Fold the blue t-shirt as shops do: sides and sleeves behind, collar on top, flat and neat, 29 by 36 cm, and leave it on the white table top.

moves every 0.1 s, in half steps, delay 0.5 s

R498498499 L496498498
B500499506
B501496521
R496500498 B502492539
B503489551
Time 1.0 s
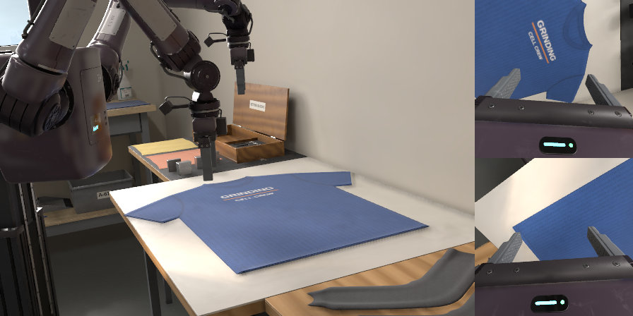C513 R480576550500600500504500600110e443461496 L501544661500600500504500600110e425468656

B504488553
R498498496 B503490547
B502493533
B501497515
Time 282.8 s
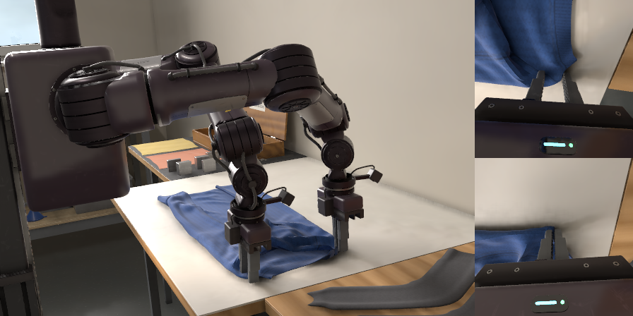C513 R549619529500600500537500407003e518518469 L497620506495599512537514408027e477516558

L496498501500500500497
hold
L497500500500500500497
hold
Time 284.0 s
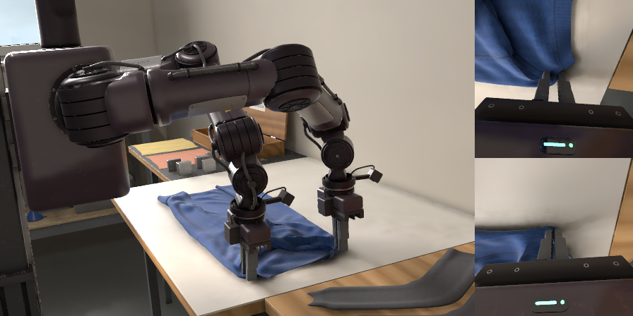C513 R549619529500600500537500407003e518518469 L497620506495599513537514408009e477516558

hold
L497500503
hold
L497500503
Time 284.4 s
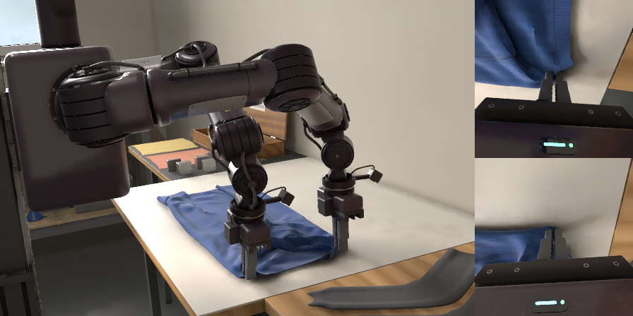C513 R549619529500600500537500407003e518518469 L497620506495599512537513408004e477516558

hold
L495500504
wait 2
L498500504
L497500505
hold
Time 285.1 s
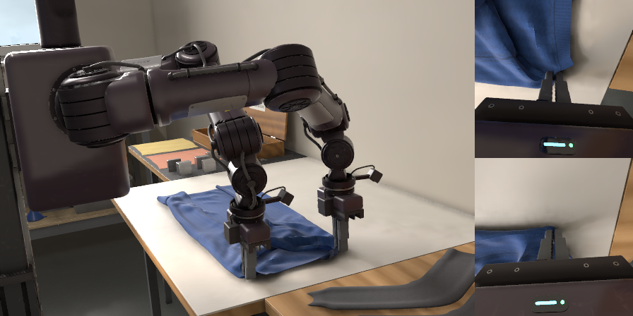C513 R549619529500600500537500407003e518518469 L497620506495599512537513408004e477516558

L497500503
L497500503
L495500504
hold
L497500503
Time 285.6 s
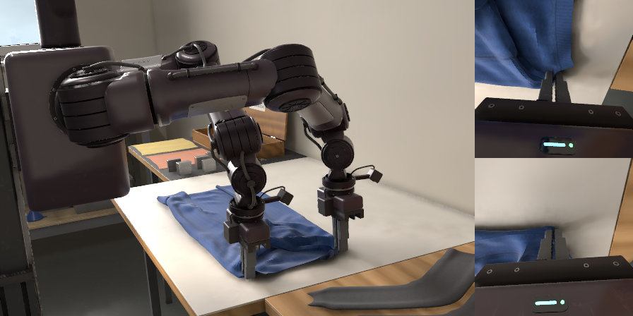C513 R549619529500600500537500407003e518518469 L497620507495599512537513408004e477516559

L497500503
L497500505
hold
hold
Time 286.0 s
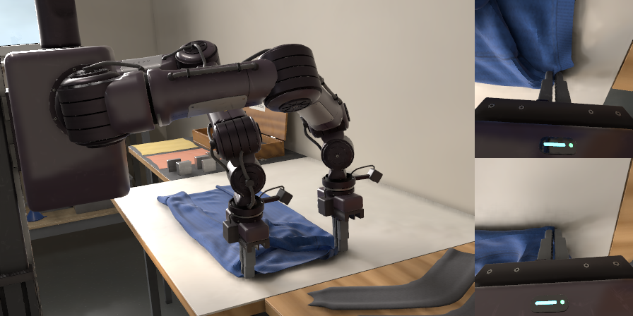C513 R549619529500600500537500407003e518518469 L496620508495599512537513408004e477516560

L497500503500500500497
L495500504
hold
L497500503500500500508
L497500503
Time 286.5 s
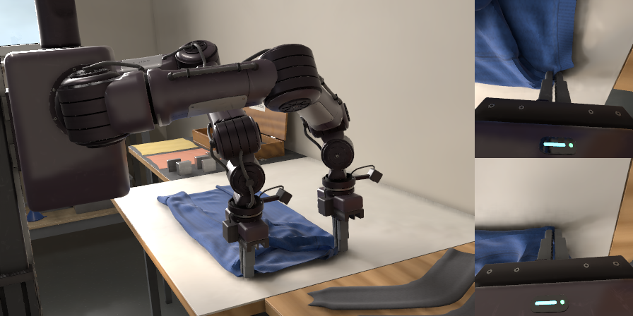C513 R549619529500600500537500407003e518518469 L496620508495599512537513408004e477515560

L497500503500500500508
L497500505500500500508
hold
hold
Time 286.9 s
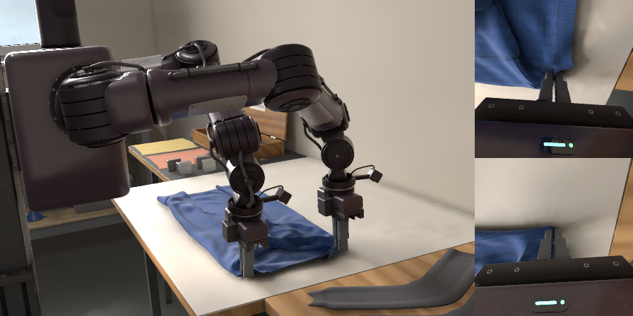C513 R549619529500600500537500407003e518518469 L496620509495599512537513408004e477515561

L497500503
hold
L497500503
hold
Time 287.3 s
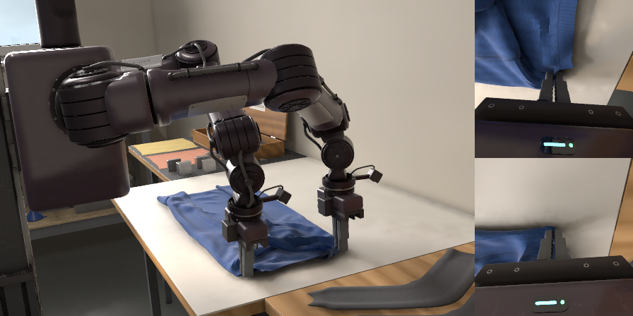C513 R549619529500600500537500407003e518518469 L496620509495599512537513408003e477515561

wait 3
R497494503 L495492504499500498490
R497486505 L494484505495500497500
R494478508 L495478507492500496500
R493474511 L494474508492500496500
R494472512 L492472509493500498500
R494470512 L490472510495500497500
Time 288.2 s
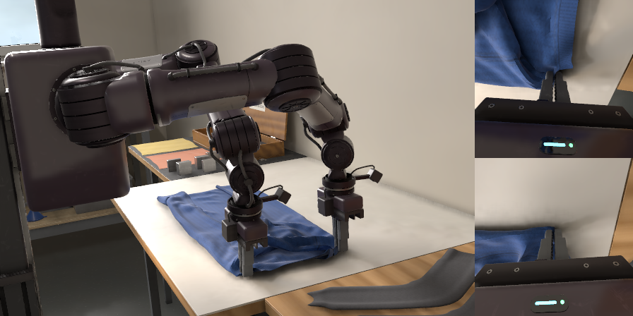C513 R549619529500600500537500407003e518518469 L496620509495599512537513408003e477515561

R492472512500498500500 L490472513496500498500
R491472515 L491472515494500499500
R493474516 L493474513494500499500e490480529
R491476515 L491476515495500497500
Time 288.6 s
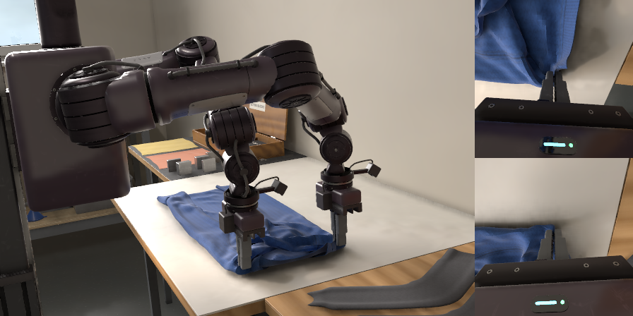C513 R548616531500600500537500407003e518517470 L495616511497600508537508407002e476513568

R493478514 L490478513
R494482512 L492482509496500498500
R495490507 L497490505
R496496501
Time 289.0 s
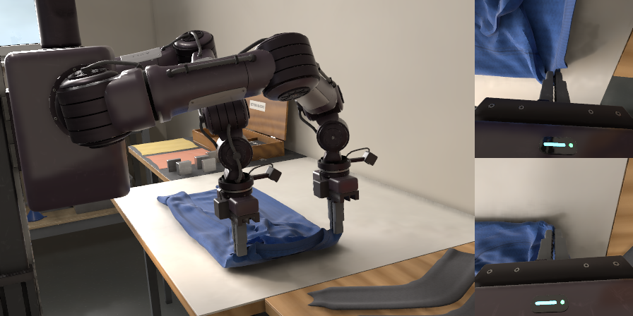C513 R547610534500600500538500407003e517514471 L493610513499600504537504407002e474509575

L497500500
hold
hold
hold
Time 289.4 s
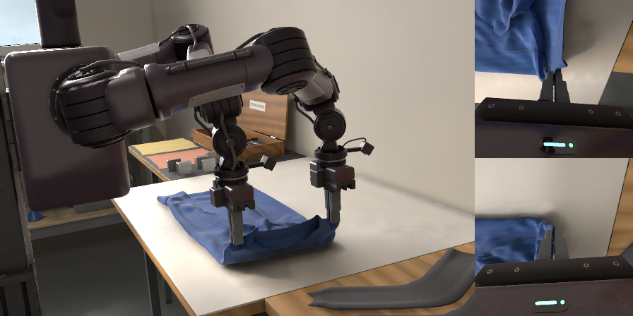C513 R546605537500600500538500407003e516512473 L492605516500600500537500407002e472506580

hold
hold
hold
hold
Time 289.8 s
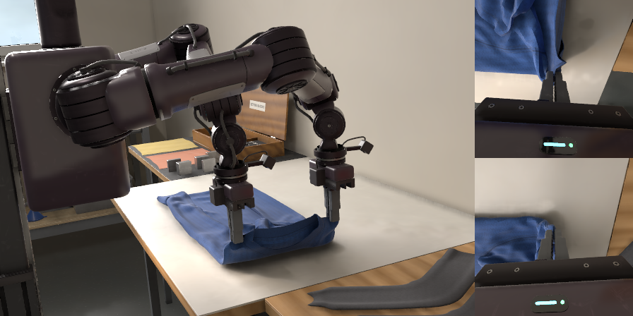C513 R546605537500600500538500407003e516511473 L492605516500600500537500407002e472506581

R494490505 L497490505
R493480511 L493480511
R491472515 L491474515
R491472518 L490472516
R490470519 L491470518
R490468519e487478526 L491468518
R488466520500502500500e483468527 L491466520e481468515
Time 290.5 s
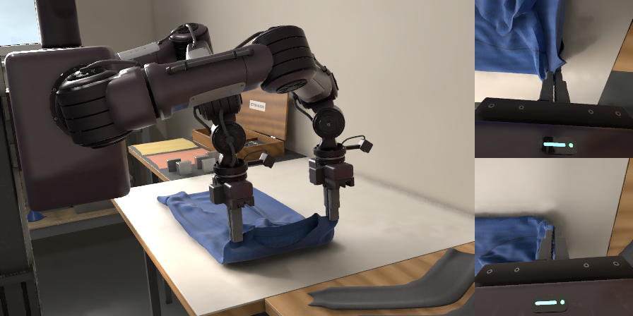C513 R546604538500600500538500407003e516511474 L492604517500600500537500407002e472505581

R488464520e485474525 L489466522e477456513
R486462521e486482524 L488464520e477464516
R488464523e483480527 L489464522
R489464524e478476531 L489462524
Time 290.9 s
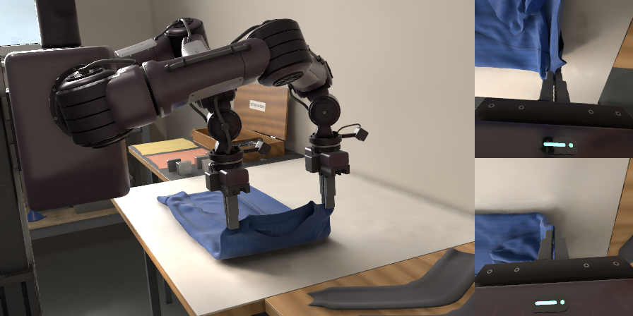C513 R544598542500600500538500407003e515509476 L490598521501600500537500407002e469502585

R489462524 L487462526
R488460523 L486462524501500502500
R486462524e478482531 L488462523e470470517
R486464524e473478533 L488464523e465460513
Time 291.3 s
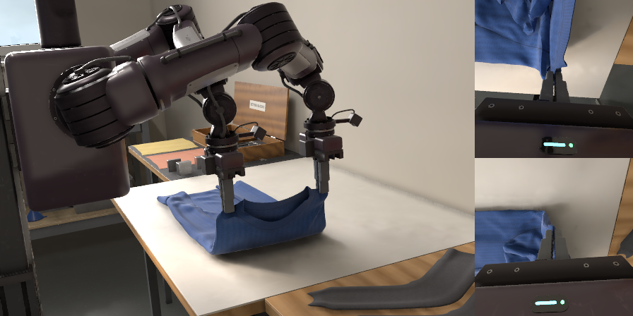C513 R542590547500600500537500407003e512502480 L488590525501600500537500407002e465494589

R488464523 L488464523e465468518
R488464523 L488464523e471482521
R488466523 L489466524e472488523
R489468522 L491470523e472488520
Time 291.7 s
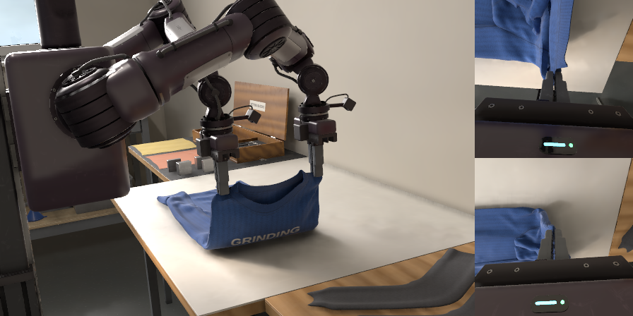C513 R540582552500600500537500407003e508497485 L486582531500600500537500407002e459490595

R490472519e472486528 L488470520e469478512
R490474516 L488472517e465472508
R489472514 L490474516e469478510
R490476516 L491478515
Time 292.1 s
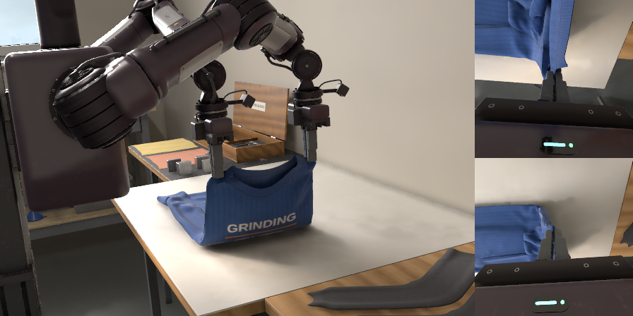C513 R537574558500600500537500407003e502493491 L484574537500600500537500407002e452483599

R493480513 L493480513
R494490505 L496488508
hold
hold
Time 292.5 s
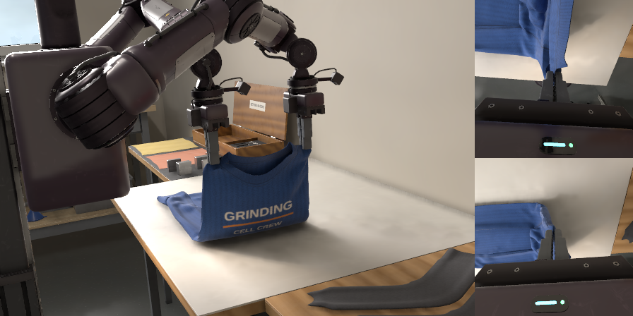C513 R536568563500600500537500407003e497489496 L482568542500600500537500407002e444478602

hold
hold
R497498497
L499498496
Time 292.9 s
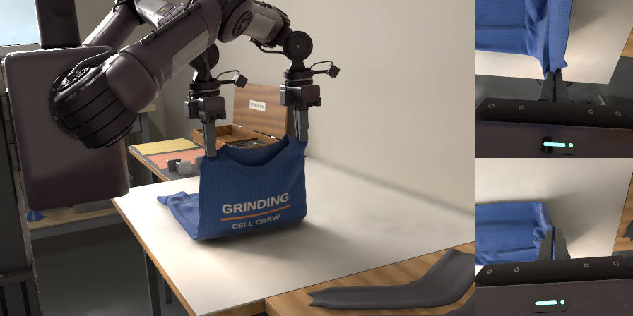C513 R534565566500600500537500407003e493489500 L481565545500600500537500407002e440476604

hold
hold
hold
hold
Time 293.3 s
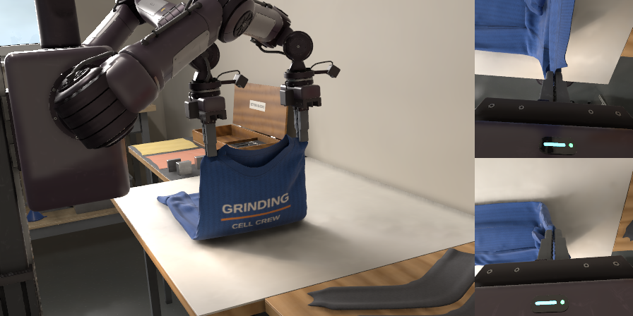C513 R535565566500600500537500407003e494489500 L481565544500600501537501407002e440476604

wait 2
B500501500
B500506500
B500514500
B500524500
R494500505 B500533500
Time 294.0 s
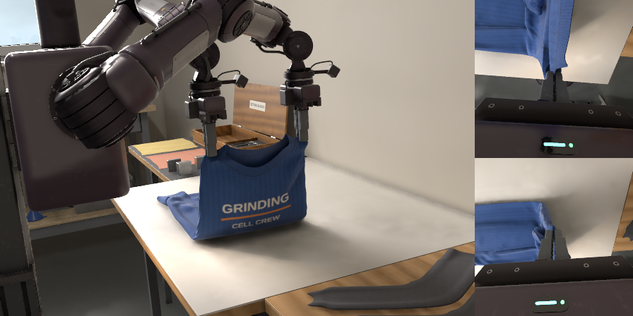C513 R535564566500600500537500407003e493489500 L481565544500600500537500407002e440476604

B501540500
B501546500
B500551500
B500555499
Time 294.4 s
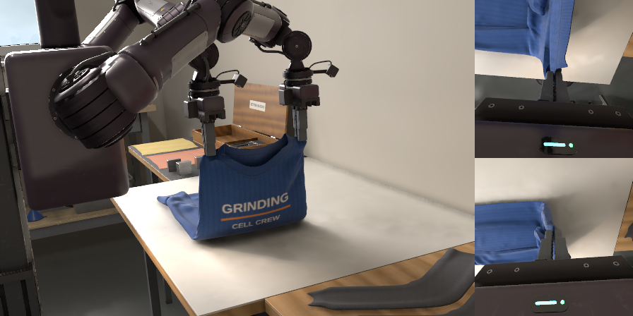C513 R534564568500600500537501407003e492489503 L480565547500600501537501407002e439476606

B501558499
B501559500
B500558500
B500557500
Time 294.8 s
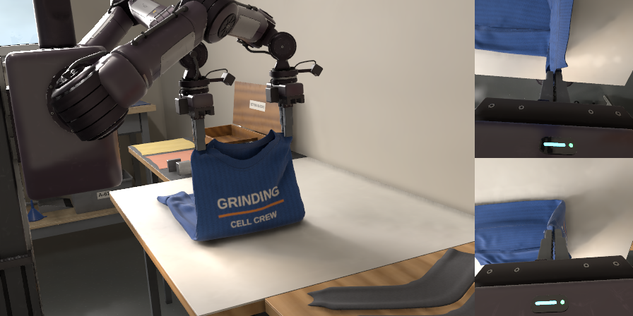C513 R526565587500600500537500407003e486489519 L473565565500600501537501407002e433476622

B501554500
B501549500
B500543500
B500537500
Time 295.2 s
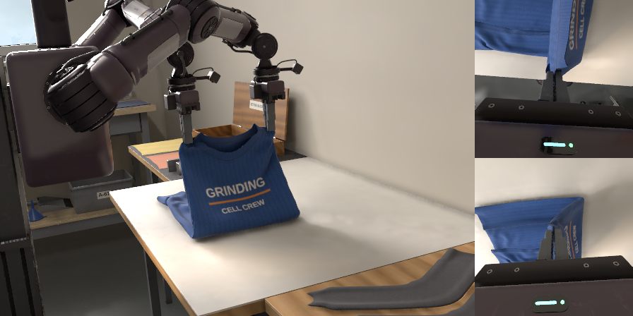C513 R517565611500600500537500407003e477489542 L464565589500600500537500407002e424476646

B500529500
B500521500
B500512500
hold
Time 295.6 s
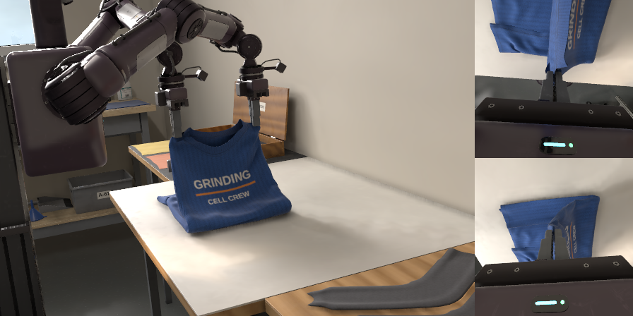C513 R509565632500600500537500407003e468489564 L455565611500600500537500407002e415476668

hold
hold
hold
hold
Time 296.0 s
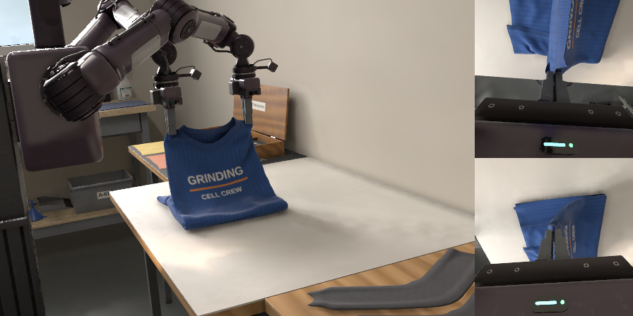C513 R504565643500600500537500407003e464489576 L451565621500600500537500407002e411476680

hold
hold
hold
hold
